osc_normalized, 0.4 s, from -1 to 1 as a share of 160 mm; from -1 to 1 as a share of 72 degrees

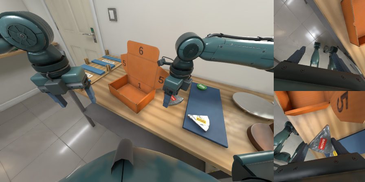R 363 -182 128, 0 -2 -100, 67 -74 2, 77. L 345 172 172, 1 -2 -100, 4 -100 2, 90. Base. Camera 112 -9 415, 74 -8 -67, -11 -99 0

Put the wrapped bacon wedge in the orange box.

[0.321, 0.468, -0.017, 0.002, 0.003, 0.109, -0.36, 0.000, 0.000, 0.000, 0.000, 0.000, 0.000, -0.64, 0.000, 0.000, 0.000]
